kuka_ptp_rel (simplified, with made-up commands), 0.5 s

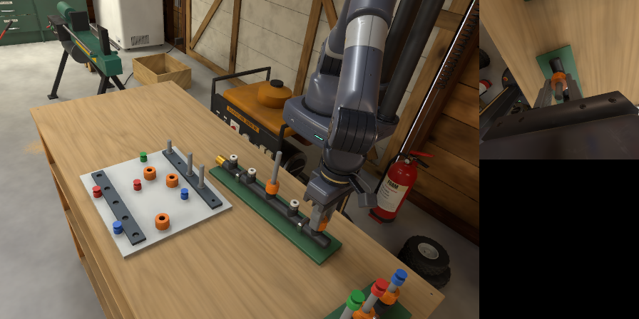R joints -40 51 73 0 57 127, 462 340 72, -1 0 -100, 100 5 -1, 29. Torso joints 520. Base. Camera 928 588 577, -53 -60 -60, -79 60 10

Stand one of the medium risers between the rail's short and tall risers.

PTP_REL {A1 -0.01, A2 -0.01, A3 -0.08, A4 -0.03, A5 0.20, A6 -0.19}
GRIP(47.5)
